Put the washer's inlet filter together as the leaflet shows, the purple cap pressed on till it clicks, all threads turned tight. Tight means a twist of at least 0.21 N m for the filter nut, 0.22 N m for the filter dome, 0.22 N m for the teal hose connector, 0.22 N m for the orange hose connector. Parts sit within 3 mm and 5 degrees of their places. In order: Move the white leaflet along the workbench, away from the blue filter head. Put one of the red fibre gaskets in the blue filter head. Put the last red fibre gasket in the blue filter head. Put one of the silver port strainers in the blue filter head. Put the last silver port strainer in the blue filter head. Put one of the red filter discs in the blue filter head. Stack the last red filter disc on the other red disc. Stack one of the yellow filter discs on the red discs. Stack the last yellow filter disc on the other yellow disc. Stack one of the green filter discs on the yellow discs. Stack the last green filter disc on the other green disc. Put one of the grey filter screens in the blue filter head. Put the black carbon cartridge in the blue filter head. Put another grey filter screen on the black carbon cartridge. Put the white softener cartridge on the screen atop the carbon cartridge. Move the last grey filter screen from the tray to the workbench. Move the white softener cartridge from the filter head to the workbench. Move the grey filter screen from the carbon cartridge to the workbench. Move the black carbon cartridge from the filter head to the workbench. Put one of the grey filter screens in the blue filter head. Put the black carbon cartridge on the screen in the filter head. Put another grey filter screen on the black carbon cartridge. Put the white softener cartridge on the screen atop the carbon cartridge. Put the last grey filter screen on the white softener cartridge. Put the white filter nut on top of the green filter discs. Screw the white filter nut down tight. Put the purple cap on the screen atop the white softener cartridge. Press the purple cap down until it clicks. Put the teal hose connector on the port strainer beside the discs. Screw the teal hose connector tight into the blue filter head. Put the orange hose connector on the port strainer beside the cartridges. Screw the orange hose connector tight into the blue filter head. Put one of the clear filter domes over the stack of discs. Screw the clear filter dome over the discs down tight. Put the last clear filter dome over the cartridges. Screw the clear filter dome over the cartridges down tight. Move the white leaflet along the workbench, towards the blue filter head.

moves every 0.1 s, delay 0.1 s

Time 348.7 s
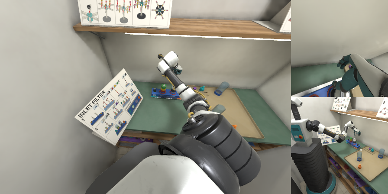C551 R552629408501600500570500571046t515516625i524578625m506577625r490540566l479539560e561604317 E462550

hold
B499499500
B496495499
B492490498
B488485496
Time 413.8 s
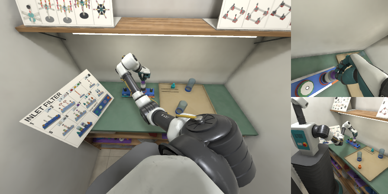C551 R493626392500600500576500565000t515541625i524553626m507551626r490541566l479539559e505613311 E462550

R500504499t501513495i499494497m499494496r500500497l500500497
R500505498t500505499i500497499m500497499l501500497
R500505498t500503499m500498499r500500497
R500508498t501508497i499496499m500496498r500500497l500501498
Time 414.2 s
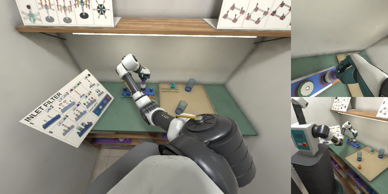C551 R493627393500600500576500565000t515543624i524552625m506550625r490541563l479539557e505613310 E462550

R500510499t501513495i498494498m499494497l500500498
R499511499t501514495r499500497l500500498
R499512499i498493497l500501498
Rm500494497r500501497l500501498
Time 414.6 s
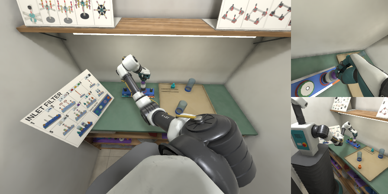C551 R493628394499600501576500565000t515544624i524552626m505550625r490540560l479540554e505614311 E462550

R500509499l500501498
R500504499r500501498l500501498
R500499499
R500495499
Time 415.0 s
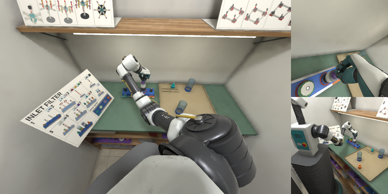C551 R493628393499600500576500566000t515544624i524551625m506550625r490541557l478541551e505613311 E462550

R500492498r500501499
hold
R499495497r500501499
hold
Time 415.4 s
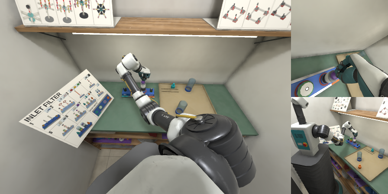C551 R493626392500600500576501565000t515544624i524551625m506550625r490542556l478542551e505613310 E462550

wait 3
R500498499t501509497i499496499m500495498r499501499l500501499
R500498499t500502499i499499499m500498499
Rt501501499i500499500m500499500r500500502l501499502
Rr500499504l501498503
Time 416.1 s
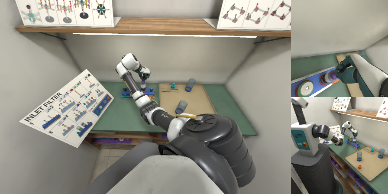C551 R493626393500600500576500565000t515544624i524551625m506550625r490543555l478542550e505613311 E462550

Rm500499499r500499504l501498504
Rt500503499i499498499
Rr500499501
Rt500497500i500504500m500504500r500499502l500500501
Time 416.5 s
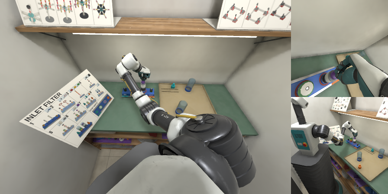C551 R493626393500600500576500565000t515542624i524551625m506550625r490542560l479540554e505613311 E462550

Rt500487501i500513501m500514501r500498503l500499503
Rt500480500i502518500m500516500r500498504l500499504
Rt499483500i500516500m500517500l501499504
Rr500500502l501500502
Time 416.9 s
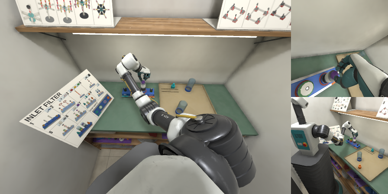C551 R493626393500600500576500565027t515525624i525568626m506567625r490539564l478539558e505613311 E462550

Rt500496500i499504500r500501502
hold
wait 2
R500499499
R500503499
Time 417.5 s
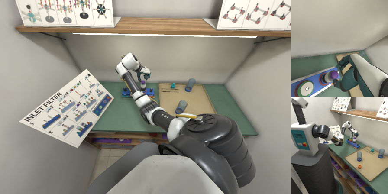C551 R493626393500600500576500565036t515521624i524572626m506572625r490540566l479539559e505613311 E462550

R500507498
R500510498
R500508498
R500505499
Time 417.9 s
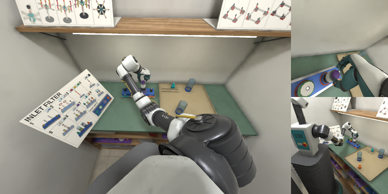C551 R493630393500600500576500565036t515521624i524572626m506572625r490540566l479539559e506614310 E462550

hold
hold
hold
Rt500505500i500494500m500495500
hold
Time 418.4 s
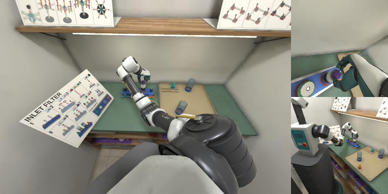C551 R493631393500600500576500565036t515521624i524572626m506572625r490540566l479539559e506614310 E462550

R500499498t500505500i500494500m500495500
Rt500499500i500494500m500495500
Ri500494500m500495500
R500498499i500494500m500495500
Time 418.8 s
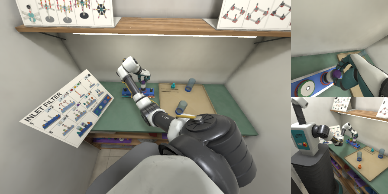C551 R493631393500600500576500565025t515524624i524564626m506564625r490540566l479539559e506614309 E462550

Ri499499499m500495500
Rm500495500
Rt501511498i499492498m500496498r500500499
Rt501519495i499488497m500492496r500500497l500500497
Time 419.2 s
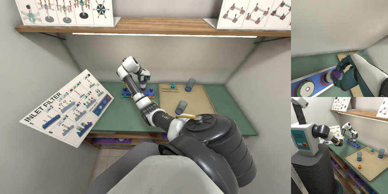C551 R493631393500600500576500565024t515523624i524563625m506561626r490540566l479539559e506614309 E462550

Rt502523493i498486496m499490494
R499497498t502525492i497485495m499488494r500500497l501500497
Rt502522494i497486495m499489495r500500497l501501498
R499495498t501519495i497487496m500491496l501501498
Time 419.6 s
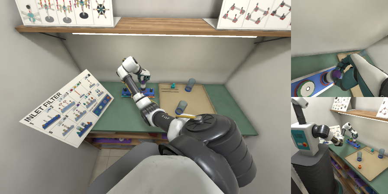C551 R493631393500600500576500565020t515526624i524561626m505561625r490540562l479539556e506614309 E462550

R499494498t502522493i497486495m500489495r500500497l500500498
Rt502525492i497484494m500488494l500500498
Rt502526491i497483493m500487494r500501497l500500498
Rl500501498
